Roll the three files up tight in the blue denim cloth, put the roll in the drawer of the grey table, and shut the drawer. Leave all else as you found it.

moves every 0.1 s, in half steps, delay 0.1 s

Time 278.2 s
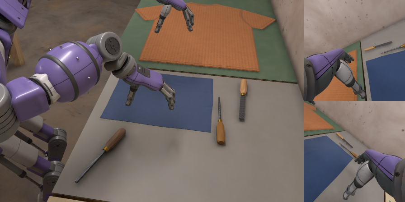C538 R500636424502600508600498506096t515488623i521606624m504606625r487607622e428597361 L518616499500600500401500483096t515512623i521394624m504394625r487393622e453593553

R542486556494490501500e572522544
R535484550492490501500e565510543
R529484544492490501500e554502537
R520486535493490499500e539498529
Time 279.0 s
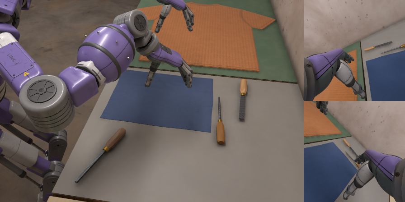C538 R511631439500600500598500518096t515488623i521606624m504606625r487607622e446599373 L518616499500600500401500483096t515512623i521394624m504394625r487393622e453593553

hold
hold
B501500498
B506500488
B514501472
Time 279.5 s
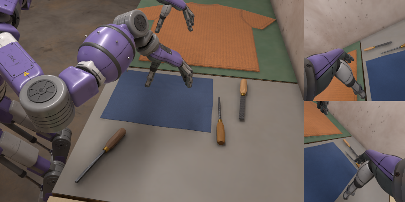C538 R511631438500600500599500516096t515488623i521606624m504606625r487607622e445599372 L519616497500600500401500484096t515512623i521394624m504394625r487393622e454593552

B522501455
B529501443
B534500434
B534500433
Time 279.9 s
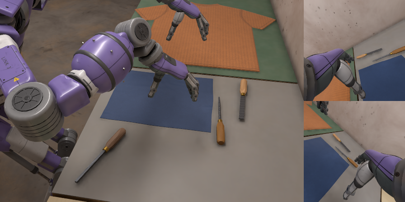C538 R515631418500600500600500501096t515488623i521606624m504606625r487607622e439599364 L532616476500600500400500499096t515512623i521394624m504394625r487393622e476593540

B533500435
B528501445
R497498500 B521501457
B512500475
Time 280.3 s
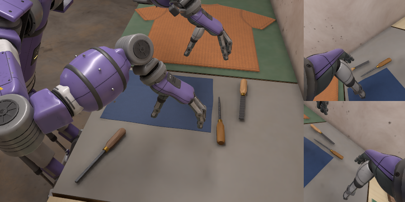C538 R515631397500600500599500484096t515488623i521606624m504606625r487607622e432599356 L542617450500600500401500516096t515512623i521394624m504394625r487393622e497593523

hold
hold
hold
hold
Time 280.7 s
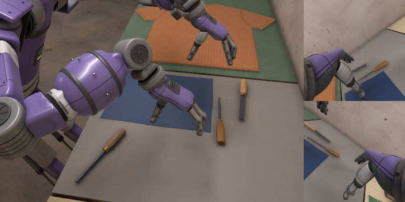C538 R514631395500600500598500482096t515488623i521606624m504606625r487607622e431599355 L542616448500600500402500518096t515512623i521394624m504394625r487393622e499593522

hold
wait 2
E501500
E514500
E542499
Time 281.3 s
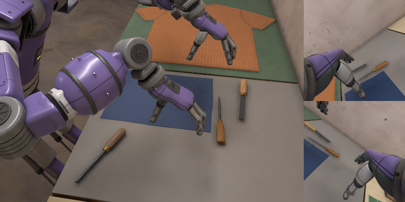C538 R515631395500600500598500482096t515488623i521606624m504606625r487607622e431599355 L542616448500600500402500518096t515512623i521394624m504394625r487393622e499593522

E576498
E602498
E610498
E596498
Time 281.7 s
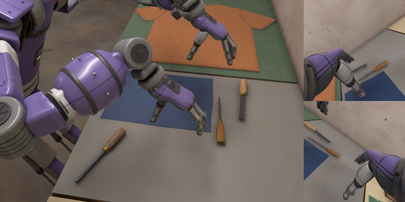C538 R515631395500600500598500482096t515488623i521606624m504606625r487607622e431599355 L542616448500600500402500518096t515512623i521394624m504394625r487393622e499593522

E564499
hold
hold
hold
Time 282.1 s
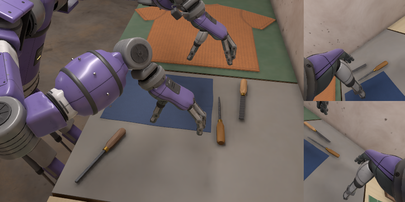C538 R515631395500600500598500482096t515488623i521606624m504606625r487607622e431599355 L542616448500600500402500518096t515512623i521394624m504394625r487393622e499593522

hold
hold
hold
R521508516502496500500t500502501i500498501m500498500r500498500 L519514515498504498500t500498501i500502501m500502500r500502500
R547518534506490499500t500507501i500493501m500492500r500492500 L540530529493510497500t500493501i500507501m500508500r500508500
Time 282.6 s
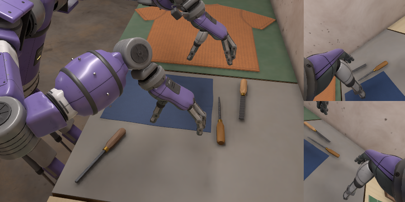C538 R516631396500600501599500483096t515488623i521605624m504606625r487606622e432600356 L543617449501600500402501519096t515512623i521395624m504394625r487394622e499594523

R568526551508486501500t500511501i500489501m500488500r500488500 L559546544491514496500t500489501i500511501m500512500r500512500
R577530557508486501500t500513500i500487500m500488500r500488500 L566552549491516494500t500487500i500513500m500512500r500512500
R580532559510484498500t500512500i500489500m500488500r500489500 L568554551488518492500t500488500i500511500m500512500r500511500
R580532559509484496500t500510501i500495501m500497500r500494500 L568554553488518492500t500490501i500505501m500503500r500506500
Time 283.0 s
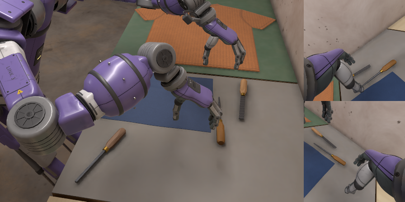C538 R532638407499600507600501494072t515503624i521590625m504591625r488591622e446606364 L557628458504600492405506530072t515497624i521410625m504409625r488409622e497601534

R578536559508486499500t500503500i500499500m500499500r500499500 L571556554488518492500t500497500i500501500m500501500r500501500
R575542558506490499500t500504500i500499500m500499500r500498500 L570558552488516492500t500495500i500502500m500501500r500502500
R568550551504494497500t500514499i500492500m500494500 L570562550491514494500t500486499i500508500m500505500
R554550539502498498500t500499500i500499500m500498500e537514546 L563562546495510495500t500501500i500501500m500503500
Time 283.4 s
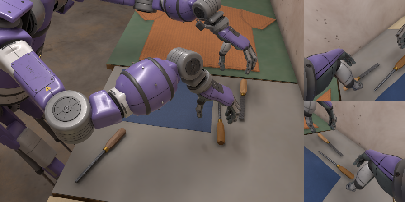C538 R547646419499599512600501502060t515512624i521586626m504588625r488588622e458610376 L572640469507598484409513540059t515488625i521415626m504412625r488412622e494607539

R540542529m500499500 L556560539
R528528519 L546554532
R514516512 L535544524
L523532516
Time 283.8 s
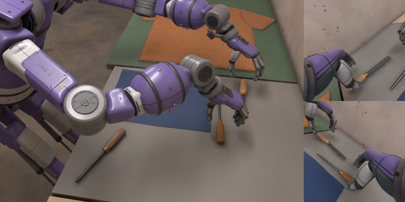C538 R553653424499599512600501502064t515508625i521587626m504587625r488587622e463612383 L582651476508598483411514542064t515492625i521414626m504414625r488413622e494610536

L512516508t500501500
L505506503
hold
hold
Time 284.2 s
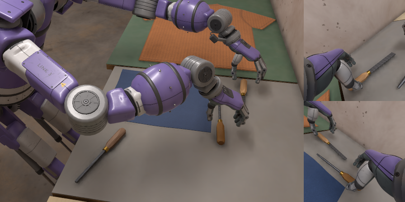C538 R553653424500599512600500502065t515507625i521587626m504587625r488587622e463612383 L583653477508598483411515542065t515493625i521414626m504414625r488413622e494610534

R500522498500502500500t500502500i500499500m500497500r500497500
R500542498500504500500t500508500i500493500m500492500r500492500
R500548500t500511500i500489500m500488500r500488500
R500544500t500511500i500489500m500488500r500488500
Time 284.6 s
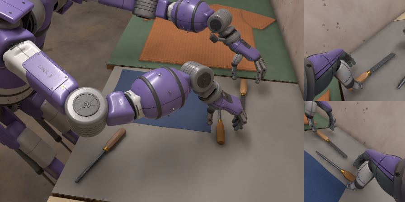C538 R553660424500599512600500500051t515514625i521580626m504579625r488579622e462615384 L583653477508598483411515542065t515493625i521414626m504414625r488413622e494610534

R500538500t500510500i500488500m500488500r500488500
R500534500t500510500i500487500m500488500r500488500
R500520500t500510500i500486500m500488500r500488500
Rt500511499i500493499m500495500r500494500
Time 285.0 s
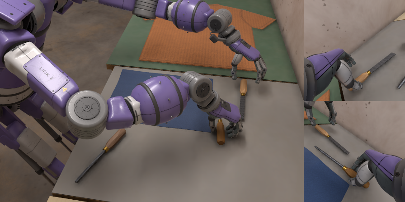C538 R554665424501599512600499500023t515526625i521564626m504565625r488564622e461617385 L583653477508598483411515542065t515493625i521414626m504414625r488413622e494610534

Rt500497499m500496500r500496500
Rt501507498i500493498m500499500r500495500
Rt502520494i499485496m500496499
Rt504534487i499480493m500493497
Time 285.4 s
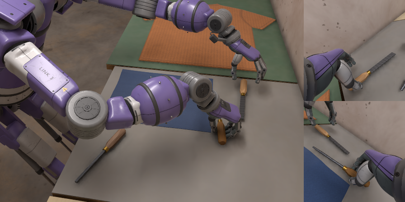C538 R554665424501599512600499500019t515527624i521561626m504561624r487559622e461617385 L583653477508598483410515542065t515493625i521414626m504414625r488413622e494610534

Rt504537484i499479491m500492497r501494497
Rt504535485i499478491r501493497
Rt503532487i498479492r501494498
Rt503530488i497480492m500494498
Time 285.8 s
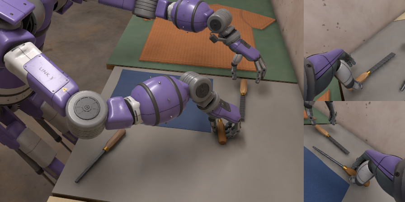C538 R554665424501599512600499500017t516529624i522561626m504561624r488559622e461617385 L583653477508598483411515542065t515493625i521414626m504414625r488413622e494610534

R496506499t502527490i498482493m500495498r500495498
R496480499t502525491i500483494m501496499 L500498498
R496450501t501523492i500484494 L501496496
R488426510t501523493r500496499e503468483 L500496498498502500500
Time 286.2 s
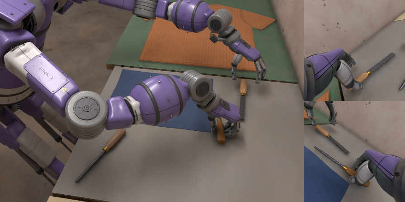C538 R553660424500599512600500500018t516529624i521562626m504561624r487558622e461616384 L583653477508598483410515542065t515493625i521414626m504414625r488413622e494610534

R470430524500502500500t501522493i499485495m500496499
R444454541t501521493m500497499 L500500502500500500500
R423482557500502500500i499486495
R414498564500502502500t500520494 L500500498
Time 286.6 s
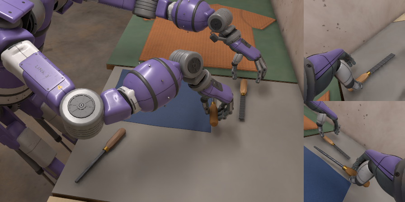C538 R542651432501599512600499499018t516528624i521562626m504561625r487558622e459614379 L583653477508598483411515543065t515493625i521414626m504414625r488413622e494610534

R412500567500504502500t500521494
R409500569t500521493r501495498e489516498
R412502567500502500500e494514503
R420510561
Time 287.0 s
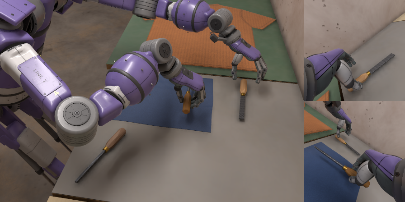C538 R524650446501599512600499497018t515528624i520562626m504561624r487558622e456618379 L583653476508598483411515543065t515493625i521414626m504414625r488413622e494610534

R434520550500502502500
R459540532t501522493i500485495r501496498
R486552511
R498552500
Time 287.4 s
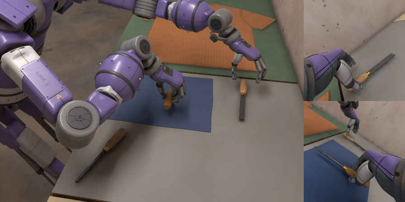C538 R514658453501599512600500496018t516528624i521562626m504561624r488558622e455623382 L583653477508598483411515543065t515493625i521414626m504414625r488413622e494610534

R500542500
R500524500
hold
hold
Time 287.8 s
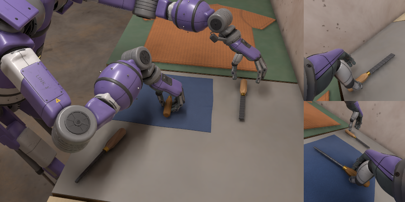C538 R514664453500599512600500496018t516528624i521562626m504561624r488558622e453626382 L583653477508598483411515543065t515493625i521414626m504414625r488413622e494610534

hold
Rt500511497i499493498m500498499r500498499 L500520498500498500500t500495500i500504500m500506500r500506500
Rt501500500i500499500m500499500r500499500 L498538498500494500500t500490500i500510500m500511500r500511500e498510498
Rt500499500i500501500m500501500r500501500 L498546498t500489500i500511500m500512500r500512500
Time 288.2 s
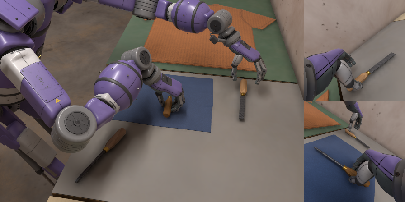C538 R514664453500599512600500496020t516527625i521562626m504561624r488558622e453626382 L583657476508598483410515541055t515488625i521418626m504419625r488419622e494611533

R502494500t500499500i500502500m500502500r500502500 L500538500t500490500i500511500m500512500r500512500
R502472500t500499500i500502500m500503500r500503500e509482494 L500536498t500490500i500513500m500512500r500512500
R502450498t500498500i500503500m500503500r500503500 L500530500t500490500i500513500m500512500r500512500
R503440483t499493499i500509499m500509500r500512500 L498518500t500489500i500507500m500506500r500505500
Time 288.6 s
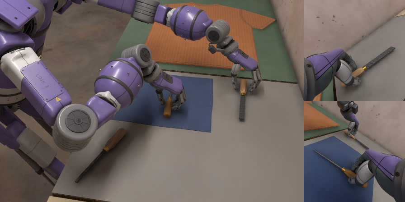C538 R515658453501599512600500496024t516525625i521565626m504564625r488561622e454623381 L583664476509598483410515540026t515476625i521434626m504435626r488434622e493613532

R510446464498504500500t499489499i500514499m500514500r500512500 Lt500490500i500507500m500506500r500505500
R519464438494506501500t499485500i500516500m500517501r500515500 Lt501492498i500507498m500502499r500506500
R526484418494508501500t500486501i500515500m500515501r500517500 Lt502481493i499515494m500506497
R530496405494508501500t500492500i500509500m500510500 Lt503474489i499518492m500507496
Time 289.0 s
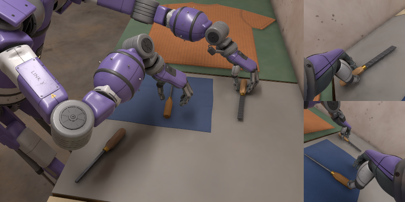C538 R518650441501600509600500492058t515510625i521583626m504582626r488579622e453618376 L583664476509598483410515540019t515472625i521438626m504439625r488441622e493613532

R529498403492508501500e473472460 Lt502476490i499515494m500505497r500504498
R530498405492508501500e475472464 Lt503471489i499519493m500508497r500505498
R530498405492510501500r500501500e476476470 L502500500t503469488i499521493m501509497
R526498416494508501500 L500476500t503468487
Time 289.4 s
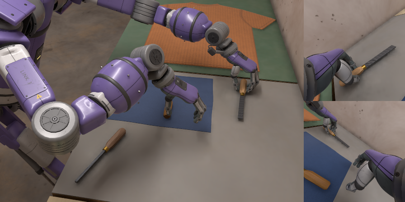C538 R524650421500600504599501486065t515507624i521587626m504587625r488587622e447613368 L583664476508598483410515540018t515471624i520438625m504440624r487442621e493614532

R523496427494506499500 L498448500t503469487
R514498445496504499500 L484432501500498500500t503471489i500519493m500507498
R509498462496504501500 L464438502500498502500t502474491i500517494m500506498r501503499
R506500479 L435460501501496506500t501476492i499516494
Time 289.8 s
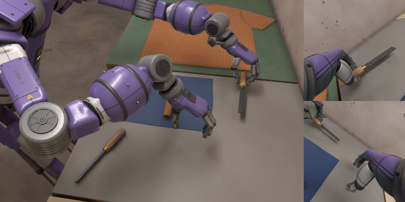C538 R527649408500600501598500482065t515507624i521587626m504587625r488587622e444610365 L579653476508598483409514539018t516472624i521439626m504440625r487442622e493611538

L411482504503496508500t501478493i499514495m500505498
L397498504504496509500t501480494i499513495m500504498r500502499e474510568
L393500505504496509500t501481495e473508562
L393502503502494510500t501481495i499512496m500503499e473508552
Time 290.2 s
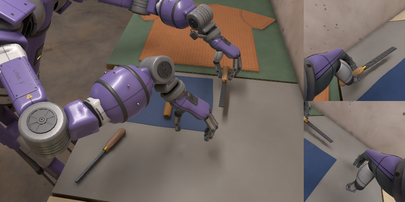C538 R528649407500600500598500482065t515507624i521587626m504587625r488587622e444610365 L559651477504599486407509536018t515473624i521439626m504440625r487442621e488613552

L397500502501494508500t501480494e475506543
L395502503504496509500t501479493
L399504504504496509500
L411512502504496509500
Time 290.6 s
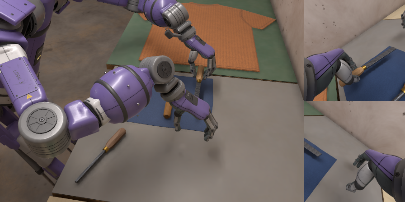C538 R528649407500600500598500482065t515507624i521587626m504587625r488587622e444610365 L537650478499599488406504533018t515472624i520439626m504440625r487442621e482614560

L431528502i500513495m500504498
L462544501501500506500
L486552501t501479493i500514495
L498548498t501477492m500505498
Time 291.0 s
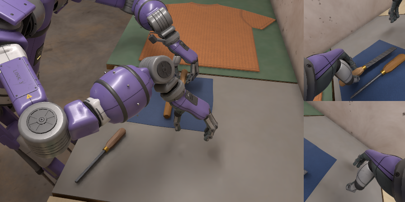C538 R528649407500600500598500482065t515507624i521587626m504587625r488587622e444610365 L528658478496599489405500532018t515472624i521439626m504440625r487442621e479618562

L500538500t502476492i499515495
L500522500
hold
hold
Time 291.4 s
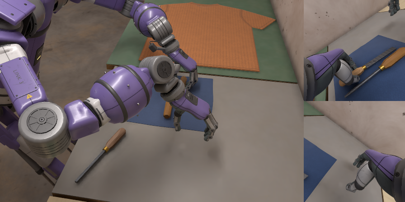C538 R528649407500600500598500482065t515507624i521587626m504587625r488587622e444610365 L528664478496599489405500532018t515472624i520439626m503440625r487442621e478620562

Lt501477493
Lt501483495i500511496m501503499
Lt500494499i500504499m500501500r500501500
Lt500501500i500499500m500499500r500499500
Lt500501500r500498500
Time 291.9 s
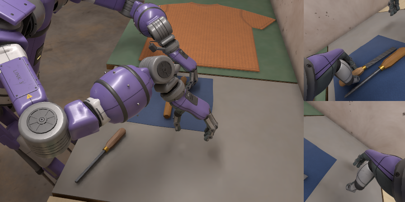C538 R528649407500600500598500482065t515507624i521587626m504587625r488587622e444610365 L528664478496599489405500532020t515474625i521438626m504439625r487441622e478620562

Lt500501500i500498500m500498500r500498500
Lt500502500i500498500m500497500r500497500
Lt500505500i500493500m500493500r500493500
Lt500509499i500488499m500488500r501490500
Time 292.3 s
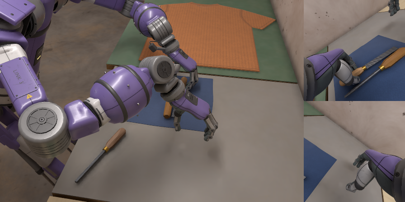C538 R528649407500600500598500482065t515507624i521587626m504587625r488587622e444610365 L528664478496599489405500532027t515477625i521434626m504435625r487437622e478620562

Lt500513499i500485499m500484500r501487500
Lt500515500i500484500m500483500r500483500
Lt500510500i500488500m500488500r500487500
Lr500489500
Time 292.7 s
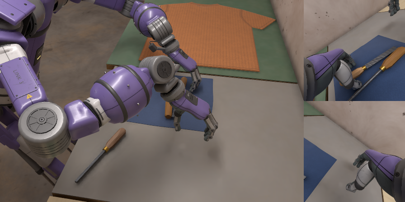C538 R528649407500600500598500482065t515507624i521587626m504587625r488587622e444610365 L528664478496599489405500532062t515492624i521415625m504416625r488419622e478620562

Lr500494500
hold
hold
hold
L500494500
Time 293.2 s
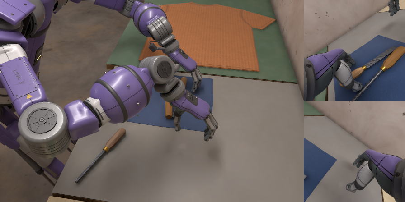C538 R528649407500600500598500482065t515507624i521587626m504587625r488587622e444610365 L528664478496599489405500532065t515494624i521413625m504414625r488413622e478620562

L500470500e509482503
L497444496e515472503
L485440482500502500500
L469448461500506500500
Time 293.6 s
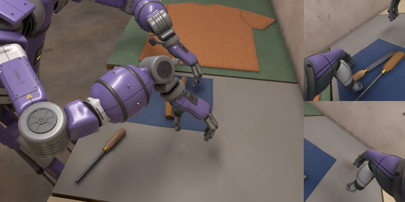C538 R528649407500600500598500482065t515507624i521587626m504587625r488587622e444610365 L526654477496599488405500532066t515494624i521413625m504414625r488413622e480616562

L451472440500510500500
L437490422500512500500
L430502415500512500500
L430502415500512500500e522518429
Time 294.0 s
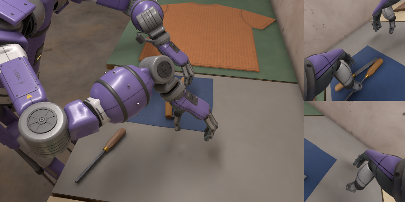C538 R528649407500600500598500482065t515507624i521587626m504587625r488587622e444610365 L514651462495599489408500539066t515494624i521413625m504414625r488413622e485620551

L430502415500512500500e521516425
L432502417500512500500e516516420
L430502413500512500500e511518415
L430502417500512500500e505514414
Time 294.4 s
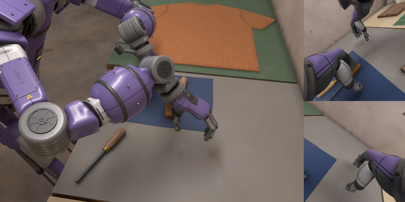C538 R528649407500600500598500482065t515507624i521587626m504587625r488587622e444610365 L499651444494599489412500547066t515494624i521413625m504414625r488413622e488623534

L430504417500512500500e501514413
L430504417500512500500e496512411
L430502415500514500500e492508410
L430500417500514500500e486506411
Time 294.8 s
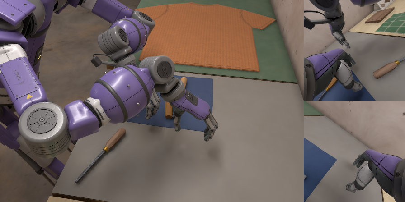C538 R528649407500600500598500482065t515507624i521587626m504587625r488587622e444610365 L484652426494599490417500555066t515494624i521413625m504414625r488413622e487625515

L438502424498512500500e484504420
L446502435498510500500e484500432
L456502447500508500500e492486445
L469500465e502476463
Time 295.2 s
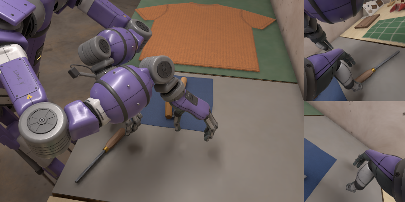C538 R528649407500600500598500482065t515507624i521587626m504587625r488587622e444610365 L473652412493599491421500561066t515494624i521413625m504414625r488413622e485625500

L484500480e505482481
L495500493498502500500
hold
hold
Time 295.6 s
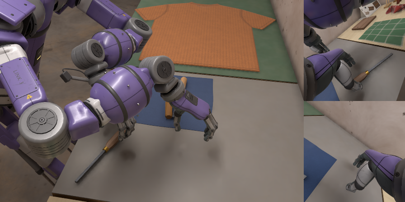C538 R528649407500600500598500482065t515507624i521587626m504587625r488587622e444610365 L470652410493599490422500562066t515494624i521413625m504414625r488413622e485622497

L499518504500496500500t500495500i500503500m500503500r500503500e503498504
L495538505500494500500t500490500i500509500m500508500r500508500e499504506
L495544505t500486500i500512500m500512500r500512500
L496540503500498502500t500488500i500512500m500512500r500512500
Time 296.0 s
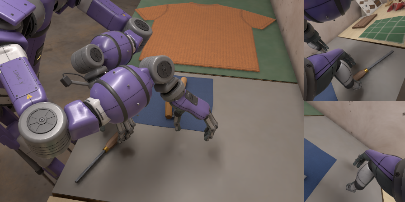C538 R528649407500600500598500482065t515507624i521587626m504587625r488587622e444610365 L470658410493599490420500560048t515485624i521421625m504422625r488420622e485623498

L498536500t500490500i500512500m500512500r500512500
L500528500t500491500i500512500m500512500r500512500
L500518500t500491500i500512500m500511500r500512500
Lt500491500i501500500m500505500r500506500
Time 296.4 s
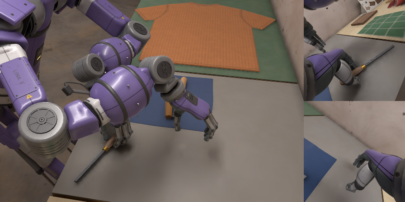C538 R528649407500600500598500482065t515507624i521587626m504587625r488587622e444610365 L470665410492599490420500560022t515473624i521436626m504437625r488436622e483626499

Lt500501500i500501500m501500500r500506500
Lt501489496i500508497m501503498r500503500
Lt503476491i499516495m501508497r500504498
Lt504467486i499519493m500510496r500506498
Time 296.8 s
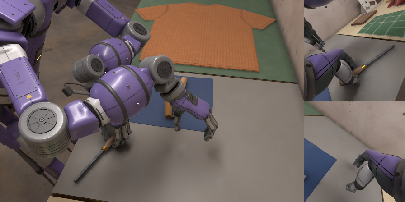C538 R528649407500600500598500482065t515507624i521587626m504587625r488587622e444610365 L470665410492599491420500560018t515471624i521437625m504438625r487440622e483626499

Li499519493
L500496500t503467486i500521492m500510496r501504499
L500470500r501504498e513478494
L503442504t502469486e521460490
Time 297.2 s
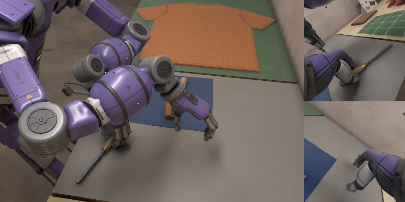C538 R528649407500600500598500482065t515507624i521587626m504587625r488587622e444610365 L470662410492599490420500560017t516470624i522437625m504439625r488441622e484625499

L511434518500498500500t501470488i498519494m501509497e523462504
L521440537500494500500t501472489i498517494m501508497r500503499e523472524
L536466563500492500500t501474490i498516494e524486555
L549484583500490500500t500476491i499515494m500507497e523494581
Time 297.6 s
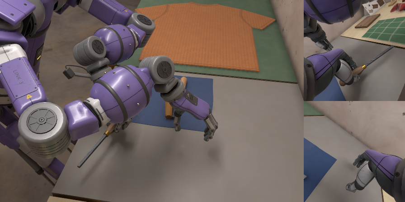C538 R528649407500600500598500482065t515507624i521587626m504587625r488587622e444610365 L474651418493599490418500557017t516471624i521437626m505439625r487441621e489619504

L553498594500488500500t500478492i499514495m500506497e517498596
L556500596502488500500t500479493i500513496r500502499e510496602
L553502592502488500500m500506498e504494601
L553500594500488500500t500478493e496490604
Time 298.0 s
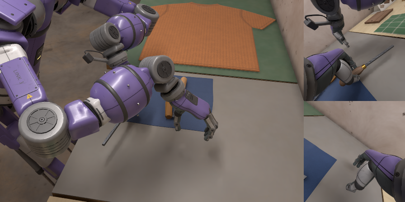C538 R528649407500600500598500482065t515507624i521587626m504587625r488587622e444610365 L486650438494599490413500550018t516471624i521437626m504439625r487441621e492618526

L553500594500488500500e489492606
L553500594500488500500e478496602
L553500594502488500500
L556500596502488500500
